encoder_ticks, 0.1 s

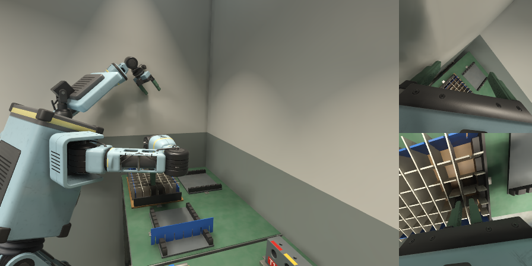R joints 110 53 -87 124 -92 91 103, 410 -219 90, 0 0 -100, -53 -85 0, 18. L joints 148 -3 -66 24 75 -91 35, 666 66 540, 61 -18 -77, 2 -97 25, 110. Torso joints 433. Base. Camera -339 -1067 580, 79 59 -20, 60 -80 3
3295,2651,1053,3455,997,3080,3219,18,3729,2016,1300,2322,2907,1009,2450,110,433,0,0,2048

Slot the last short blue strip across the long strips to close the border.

3335,2708,1070,3485,1046,3105,3193,18,3729,2014,1300,2321,2907,1009,2451,110,433,0,0,2048
